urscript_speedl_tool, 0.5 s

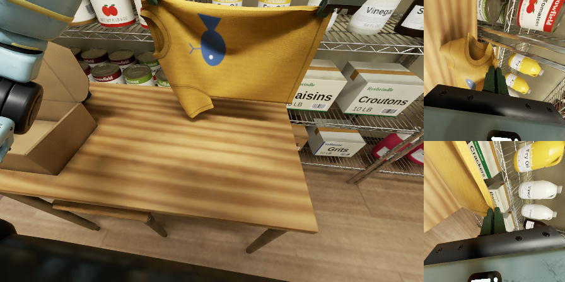R 224 78 411, 20 67 71, 19 -74 65, 3. L -136 72 483, 20 67 72, 18 -74 65, 3. Base. Head 8 50. Camera 1251, 0 77 64, 100 0 0

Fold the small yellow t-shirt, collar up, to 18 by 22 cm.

speedl(in_tool([0.001, 0.037, 0.042, -0.01, 0.14, -0.12]), a=5) # right
rq_move(252) # right
speedl(in_tool([-0.002, 0.010, 0.005, -0.01, 0.13, -0.11]), a=5) # left
rq_move(253) # left
set_base([0.000, 0.000, 0.000])
set_head([0.00, 0.00])
